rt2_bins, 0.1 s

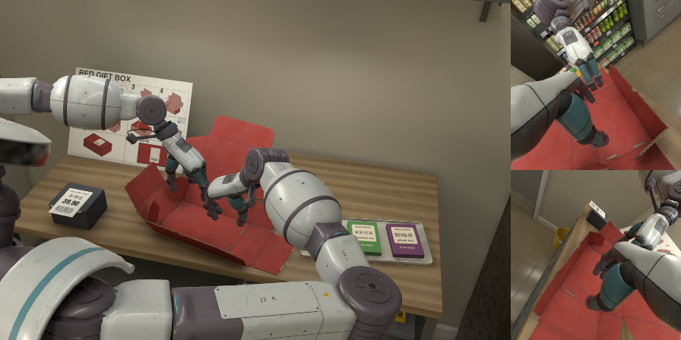R 683 -104 102, 16 1 -99, -5 100 0, 53, tips 21 22 153, 30 95 155, 6 95 155. L 709 40 117, -1 -2 -100, -4 100 -2, 54, tips 21 -7 154, 21 -108 154, 9 -54 93. Base. Camera -255 -677 1057, 72 38 -59, 48 -88 2

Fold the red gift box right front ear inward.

0 115 118 130 127 130 128 156 127 117 130 128 133 130 128 130 129 125 127 119 128 128 128 150 127 135 128 127 119 128 128 127 130 128 128 128
